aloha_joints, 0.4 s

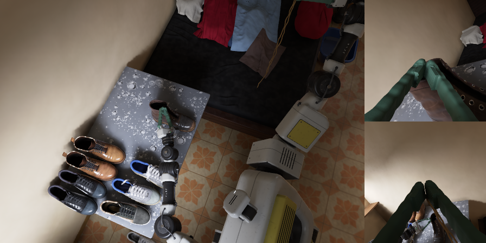R joints 64 128 -8 17 -8 103 140, 278 -797 749, 94 34 0, 33 -90 -30, 0. L joints 110 -15 -86 59 10 -13 -157, 729 -382 192, 52 -85 4, -59 -40 -71, 0. Torso joints 209. Camera 352 135 1540, 17 -34 -93, -93 -38 -4
[1.928, -0.264, -1.495, 1.032, 0.172, -0.224, -2.749, 0.00, 1.123, 2.237, -0.140, 0.303, -0.138, 1.800, 2.436, 0.00, 0.209]

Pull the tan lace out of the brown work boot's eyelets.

[1.923, -0.262, -1.500, 1.025, 0.168, -0.223, -2.750, 0.00, 1.116, 2.236, -0.136, 0.298, -0.135, 1.801, 2.438, 0.02, 0.208]
